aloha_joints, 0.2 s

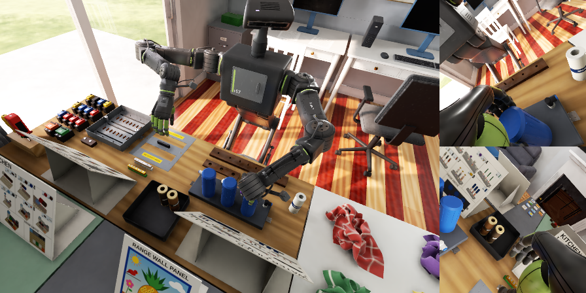R joints 103 66 -92 129 -108 71 -128, 430 -210 268, 0 -1 -100, 97 26 0, 52, tips 15 13 124, 21 80 126, 4 81 125, -12 81 122, -28 83 109. L joints 92 26 -104 58 123 -108 -138, 490 211 163, 0 0 -100, 99 17 0, 57, tips 15 -11 124, 21 -83 126, 4 -83 126, -13 -83 121, -27 -83 111. Torso joints 365. Base. Camera 964 272 891, -63 -28 -72, -46 89 5
[1.605, 0.462, -1.817, 1.005, 2.142, -1.884, -2.417, 0.60, 0.015, -0.011, 0.124, 0.021, -0.083, 0.126, 0.004, -0.083, 0.126, -0.013, -0.083, 0.121, -0.027, -0.083, 0.111, 1.801, 1.157, -1.598, 2.258, -1.888, 1.236, -2.237, 0.54, 0.015, 0.013, 0.124, 0.021, 0.080, 0.126, 0.004, 0.081, 0.125, -0.012, 0.081, 0.122, -0.028, 0.083, 0.109, 0.365, 0.000, 0.000, 0.000]

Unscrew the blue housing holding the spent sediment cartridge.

[1.604, 0.463, -1.816, 1.005, 2.142, -1.884, -2.416, 0.57, 0.015, -0.016, 0.124, 0.020, -0.081, 0.125, 0.004, -0.080, 0.126, -0.013, -0.078, 0.121, -0.028, -0.082, 0.109, 1.801, 1.157, -1.598, 2.258, -1.888, 1.236, -2.237, 0.54, 0.015, 0.013, 0.124, 0.021, 0.080, 0.126, 0.004, 0.081, 0.125, -0.012, 0.081, 0.122, -0.028, 0.083, 0.109, 0.365, 0.000, 0.000, 0.000]
